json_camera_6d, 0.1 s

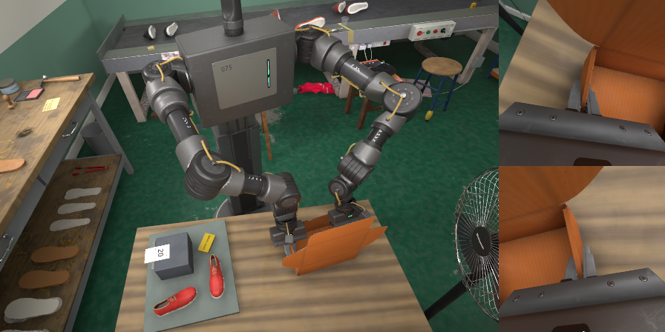R 142 307 939, 18 92 36, -96 24 -13, 6. L 342 255 956, 20 93 31, -96 25 -13, 6. Base. Camera 919, -8 -69 -72
{"right": {"position": [0.142, 0.307, 0.939], "rotation": [0.200, 0.324, -0.925, -0.964, 0.235, -0.126], "gripper": 0.006}, "left": {"position": [0.342, 0.255, 0.956], "rotation": [0.195, 0.270, -0.943, -0.960, 0.248, -0.128], "gripper": 0.006}, "base": [0.000, 0.000, 0.000]}

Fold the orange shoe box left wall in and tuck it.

{"right": {"position": [0.144, 0.313, 0.942], "rotation": [0.190, 0.280, -0.941, -0.964, 0.233, -0.125], "gripper": 0.000}, "left": {"position": [0.344, 0.265, 0.967], "rotation": [0.191, 0.279, -0.941, -0.963, 0.237, -0.125], "gripper": 0.007}, "base": [0.000, 0.000, 0.000]}
